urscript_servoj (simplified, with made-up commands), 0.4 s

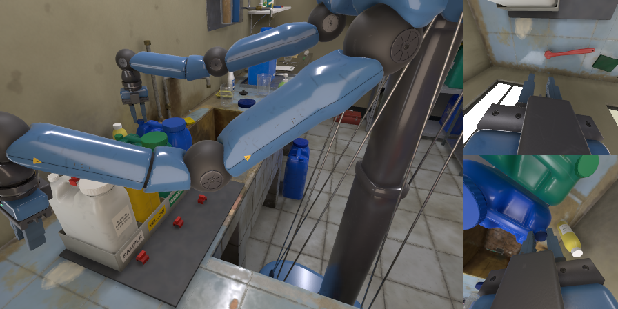R joints -2 64 32 -2 -97 -114, 726 -226 619, 0 -1 -100, 90 43 0, 26. L joints 18 49 65 4 -102 -131, 687 378 645, 22 2 -98, -89 41 -19, 27. Torso joints 826. Base. Camera 260 671 1039, 9 -84 -53, -99 -10 -1
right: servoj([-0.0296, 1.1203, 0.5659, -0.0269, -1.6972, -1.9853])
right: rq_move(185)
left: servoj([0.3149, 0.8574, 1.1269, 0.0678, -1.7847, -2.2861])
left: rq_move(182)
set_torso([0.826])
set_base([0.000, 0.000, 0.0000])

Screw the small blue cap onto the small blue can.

right: servoj([-0.0267, 1.1041, 0.5995, -0.0190, -1.7058, -1.0667])
right: rq_move(254)
left: servoj([0.2533, 0.6833, 1.3266, 0.0130, -1.7672, -1.4879])
set_base([0.000, 0.000, 0.0003])
